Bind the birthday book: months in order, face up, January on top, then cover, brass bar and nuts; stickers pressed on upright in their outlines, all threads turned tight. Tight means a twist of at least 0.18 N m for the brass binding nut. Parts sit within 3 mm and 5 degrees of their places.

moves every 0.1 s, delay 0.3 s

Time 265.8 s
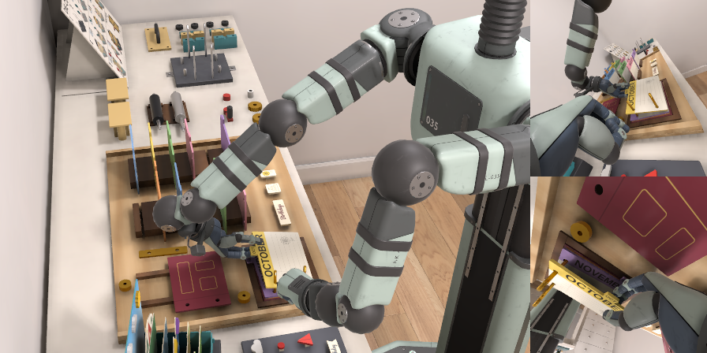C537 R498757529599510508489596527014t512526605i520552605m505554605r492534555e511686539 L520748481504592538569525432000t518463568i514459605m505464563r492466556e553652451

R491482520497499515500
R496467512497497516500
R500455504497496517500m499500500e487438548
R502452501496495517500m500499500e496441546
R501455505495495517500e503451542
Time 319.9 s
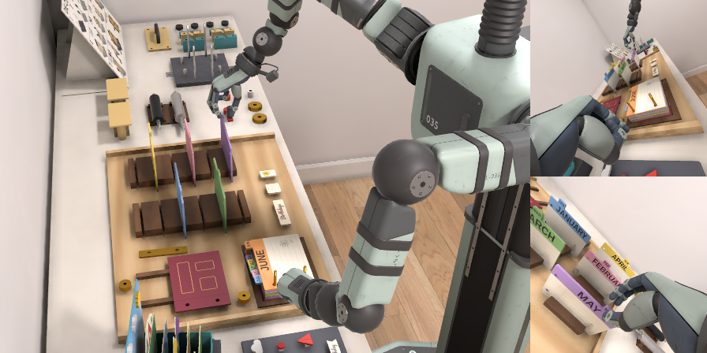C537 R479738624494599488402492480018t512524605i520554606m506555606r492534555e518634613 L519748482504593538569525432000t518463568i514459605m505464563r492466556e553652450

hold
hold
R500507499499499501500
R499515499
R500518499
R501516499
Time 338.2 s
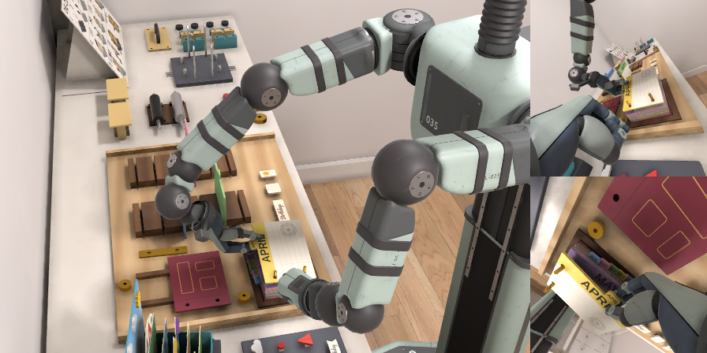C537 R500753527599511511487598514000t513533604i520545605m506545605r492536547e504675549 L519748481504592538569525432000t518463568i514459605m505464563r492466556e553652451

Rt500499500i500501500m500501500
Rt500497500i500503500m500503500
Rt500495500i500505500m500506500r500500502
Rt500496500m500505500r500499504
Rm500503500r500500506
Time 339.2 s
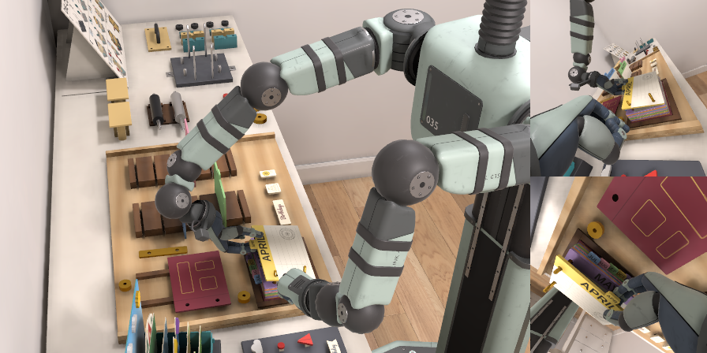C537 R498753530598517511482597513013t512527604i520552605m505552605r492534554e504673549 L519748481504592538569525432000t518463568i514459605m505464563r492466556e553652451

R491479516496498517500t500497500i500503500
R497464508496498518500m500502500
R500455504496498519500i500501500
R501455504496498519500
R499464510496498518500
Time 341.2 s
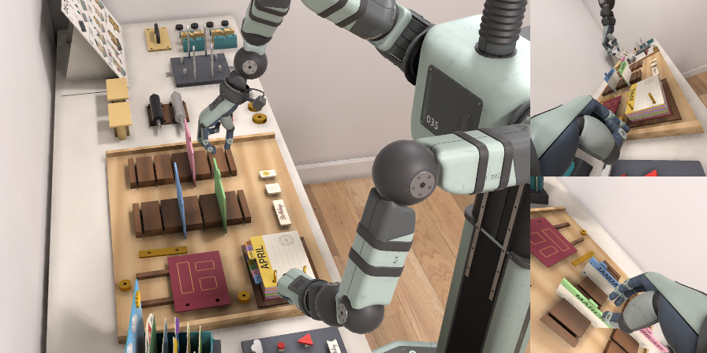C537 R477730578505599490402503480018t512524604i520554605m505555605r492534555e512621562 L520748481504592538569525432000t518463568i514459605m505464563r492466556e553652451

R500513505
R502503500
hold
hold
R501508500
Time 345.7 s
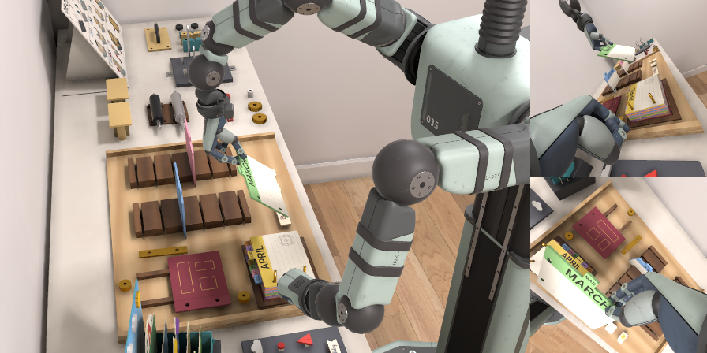C537 R492720550576564507436577492000t512532604i520544606m505544605r492536547e520623539 L520748481504592538569525432000t518463568i514459605m505464563r492466556e553652451

R510516481503501482500
R509520482504501482500
R508524483504501483500
R507530485503501483500
R506535487503501484500
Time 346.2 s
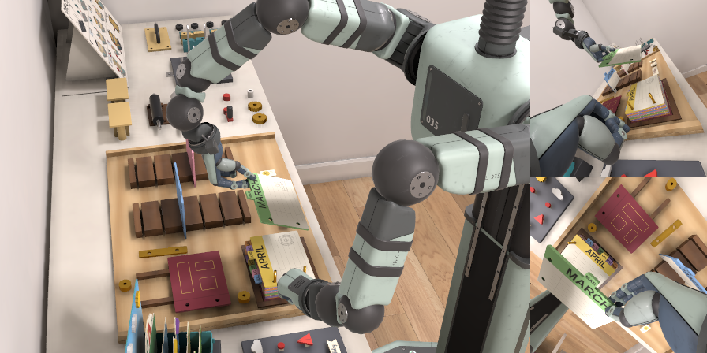C537 R497728538594531510468595500000t512532604i520544606m505544605r492536547e509637545 L519748481504593538569525432000t518463568i514459605m505464563r492466556e553652451

R505533491502501487500
R504526495501501491500
R503515498501501495500
hold
hold
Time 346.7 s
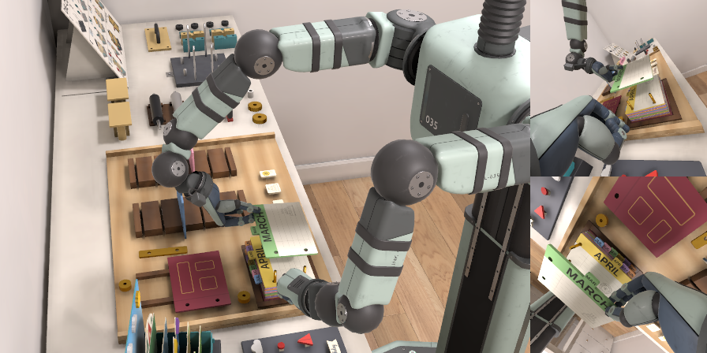C537 R498743533599508510491600505000t512532604i520544606m505544605r492536547e501665555 L519748481504593538569525432000t518463568i514459605m505464563r492466556e553652451

hold
R501505499502499501500
R501511498503499502500
R501511498503499501500
R502510499
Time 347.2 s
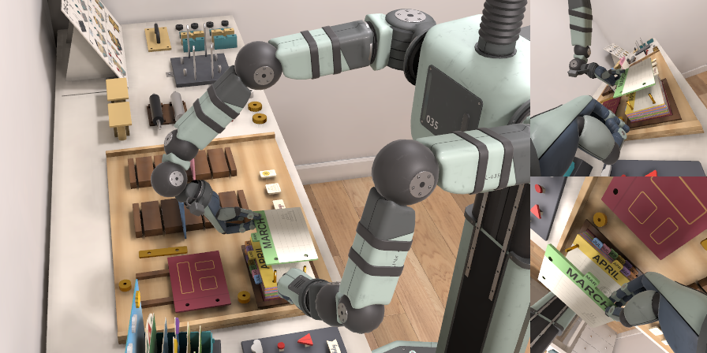C537 R499745533599507510492600506000t512532604i520544606m505544605r492536547e501668555 L520748482504593538569525431000t518463568i514459605m505464563r492466556e553652451

R503511500502501501500
R504512501502502502500
R503507501
hold
hold
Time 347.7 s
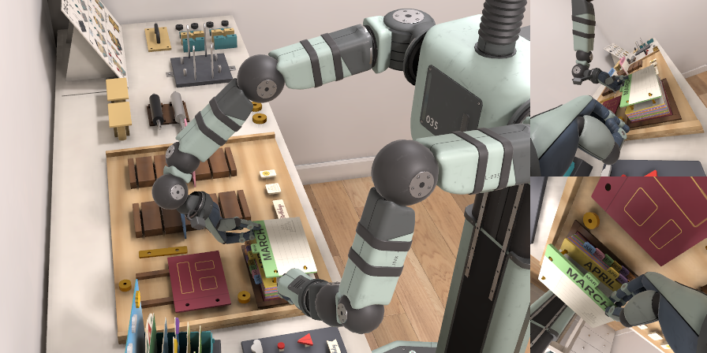C537 R499752532599508509491599511000t512532604i520544606m505544605r492536547e503674553 L519748481504593538569525432000t518463568i514459605m505464563r492466556e553652451

Rt501510496i499494498m500496498
Rt500503499i500498499m500499499
Rt500499500i500501500m500501500
hold
Rm500501500
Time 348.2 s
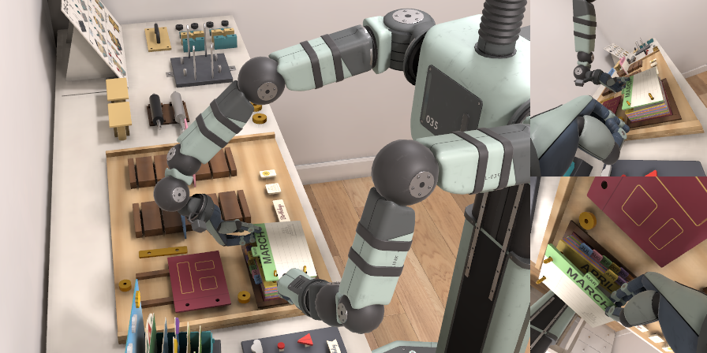C537 R499753532599509509490599511001t512531604i520544606m505545605r492536547e503674553 L519748481504592538569525432000t518463568i514459605m505464563r492466556e553652451

Rt500499500i500501500m500501500
Rt500497500i500503500m500503500
Rt500494500i500509500m500506500r500499502
Rt500496500i500507500r500499504
Rt500498500i500504500r500498505
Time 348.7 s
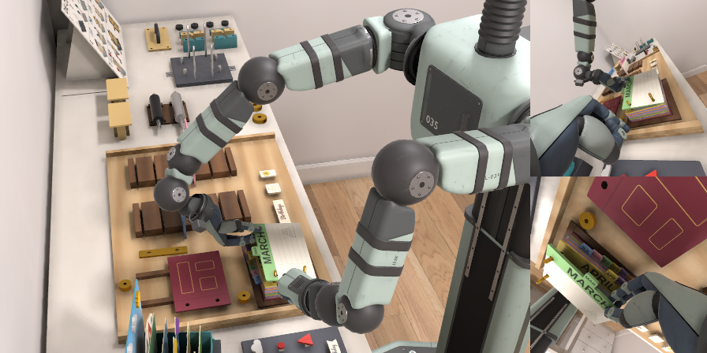C537 R499753532599509509490599511004t512529605i520546606m505547605r492536547e503674553 L519748481504592538569525432000t518463568i514459605m505464563r492466556e553652451

R501499501500500501500r500499505
R497499507499500507500t501501500r500499504
R492497514497499514500t501500500i500501499m500502500r500500503
R490493517496499517500t500498500i500502499m500503500
R491488516496499518500t500498500i500502500
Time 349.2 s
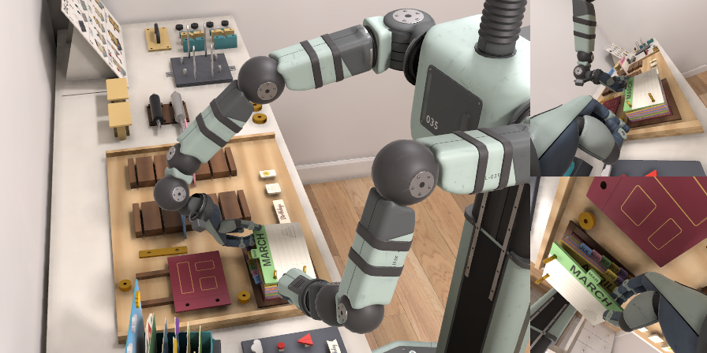C537 R497753534598516509483598510014t512526605i520552606m505552605r492534554e502671552 L519748481504592538569525432000t518463568i514459605m505464563r492466556e553652451

R495474510497499518500e513456473
R499460504497498518500e522449467
R501455503496498518500e527450470
R500458508496498518500
R494466520496498518500
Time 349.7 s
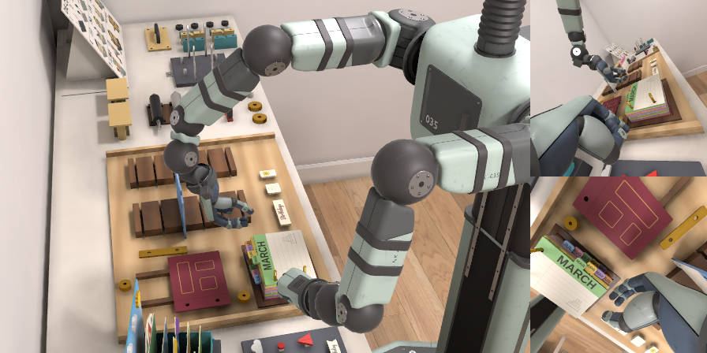C537 R493743540589545509454589503018t512524605i520555606m505555605r492534555e509647539 L519748482504593538569525431000t518463568i514459605m505464563r492466556e553652451

R488477532496498517500
R483488542496498516500
R480495549496498516500
R480498551496498515500
R481498552496498516500
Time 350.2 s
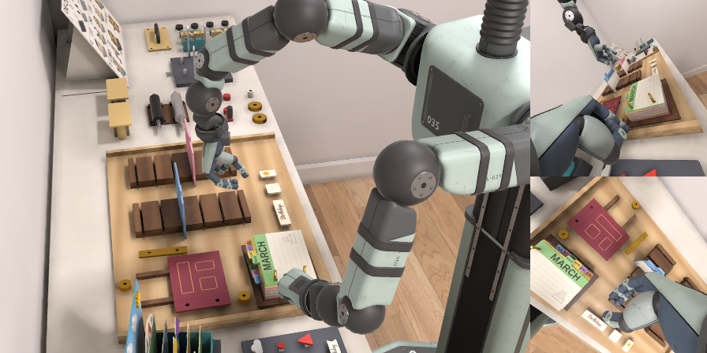C537 R486728555566575506426567494018t512524605i520555606m505555605r492534555e518630534 L520748481504592538569525432000t518463568i514459605m505464563r492466556e553652451

R481497551496499516500
R481497551496499516500e484503537
R481498550496498515500e485505540
R481498550496498515500e487505546
R481497550496498516500e490506550
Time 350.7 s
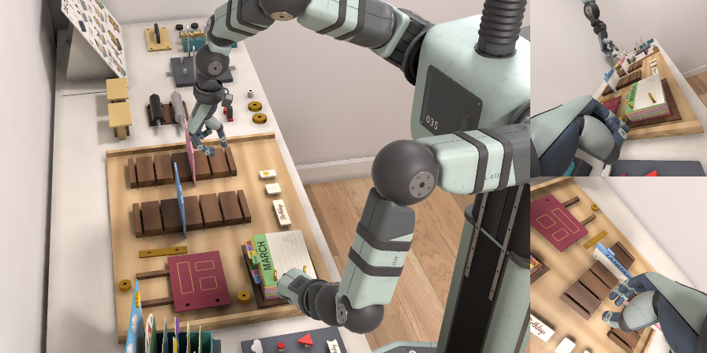C537 R474728583541591501410541487018t512524605i520555606m505555605r492534555e511628551 L520748482504593538569525432000t518463568i514459605m505464563r492466556e553652451

R481497550496498517500
R481498550496498516500
R482499549496499516500
R484507542496499515500
R488515533496498513500
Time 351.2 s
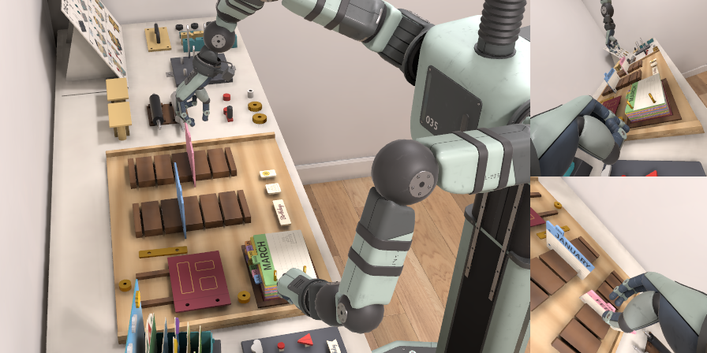C537 R462728607516599495403515481018t512524605i520555606m505555605r492534555e506632579 L519748482504593538569525432000t518463568i514459605m505464563r492466556e553652451

R494520522497499510500
R499521512498500507500
R501513504
hold
R501499499
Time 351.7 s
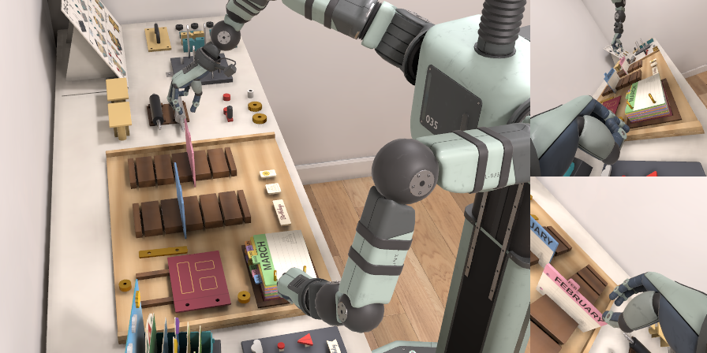C537 R456736624495599488402493479018t512524605i520555606m505555605r492534555e508644602 L519748482504593538569525431000t518463568i514459605m505464563r492466556e553652450

hold
R502499500
R502500500
R501507500
R501515500499499500500
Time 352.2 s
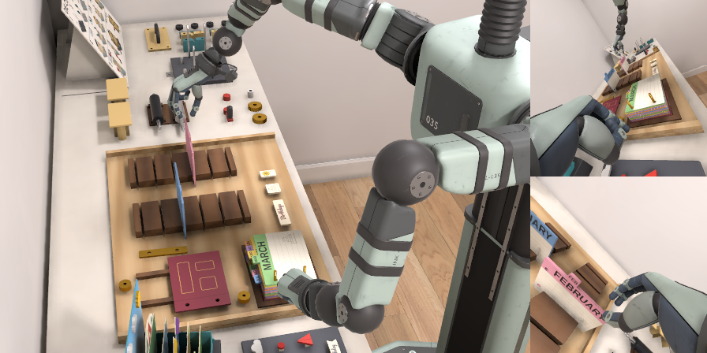C537 R455737624494599488402492479018t512524605i520555606m505555605r492534555e508645603 L519748481504592538569525432000t518463568i514459605m505464563r492466556e553652450

R501518500
R502517499
R502510499
hold
hold
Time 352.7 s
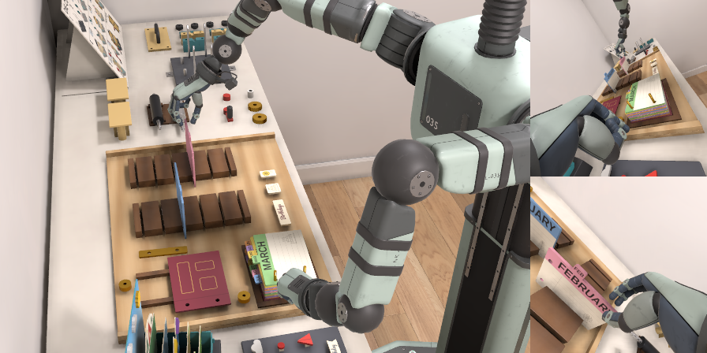C537 R455745624495599487403492479018t512524605i520555606m505555605r492534555e508651605 L519748482504593538569525431000t518463568i514459605m505464563r492466556e553652451

Rt500503500i500497500m500499500
Rt500506500i500494500m500495500
Ri500494500
Rt500505500i500493500m500495500
Rt500505500i500493500m500495500
